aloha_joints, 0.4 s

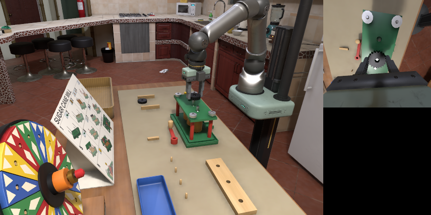R joints -52 30 -27 88 15 65 99, 507 294 188, 0 0 -100, -98 -21 0, 49. Torso joints 506. Base. Camera 854 1173 592, -20 -87 -45, -98 22 1
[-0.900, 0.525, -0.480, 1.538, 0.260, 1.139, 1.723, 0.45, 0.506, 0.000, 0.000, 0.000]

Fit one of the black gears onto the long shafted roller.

[-0.899, 0.532, -0.477, 1.549, 0.264, 1.121, 1.721, 0.36, 0.506, 0.000, 0.000, 0.000]
